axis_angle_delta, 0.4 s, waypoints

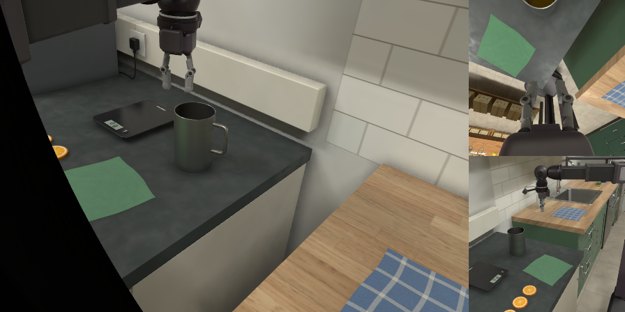R 294 -650 1137, -1 0 -100, -86 -51 1, 29. Camera -189 -206 1398, 51 -68 -53, -76 -65 9

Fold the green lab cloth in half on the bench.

position: 16.1 2.1 0.0; rotation: -0.01 0.00 -1.00 28.6
